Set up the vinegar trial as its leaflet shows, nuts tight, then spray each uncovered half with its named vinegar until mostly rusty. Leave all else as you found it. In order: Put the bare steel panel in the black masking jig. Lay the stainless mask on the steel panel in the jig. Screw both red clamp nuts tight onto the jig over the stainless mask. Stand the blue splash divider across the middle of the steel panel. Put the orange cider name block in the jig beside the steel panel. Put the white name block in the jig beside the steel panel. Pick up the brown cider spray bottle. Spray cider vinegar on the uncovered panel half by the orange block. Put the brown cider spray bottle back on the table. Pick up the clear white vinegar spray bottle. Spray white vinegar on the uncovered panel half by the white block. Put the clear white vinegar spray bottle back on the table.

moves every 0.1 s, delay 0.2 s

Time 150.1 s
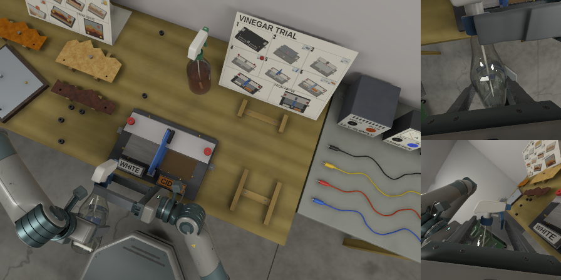C574 R419701273407500538519587546084e505740175 L408721244500600499593500462081e348649303

hold
R500499499501500500469
Re497498499
hold
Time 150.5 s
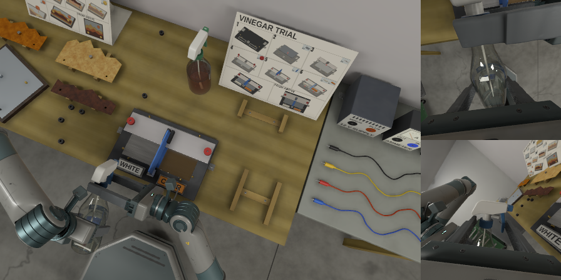C574 R416701274407500538519587546084e503740177 L408721244500600499593500462081e348649303

hold
R500502500502501498517
hold
R500501500502500499500
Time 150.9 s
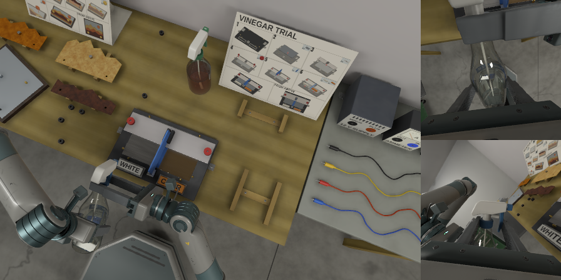C574 R416701274407499537518587545060e502740177 L408721244500600500593500463081e348649303

hold
hold
hold
hold
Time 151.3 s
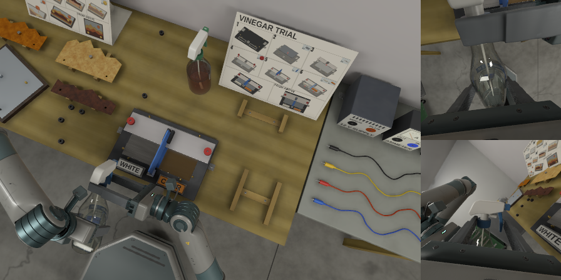C574 R416701274407499538519586547077e502740177 L408721244500600499593500462081e348649303

R499499499500500499476
hold
R500500499
hold
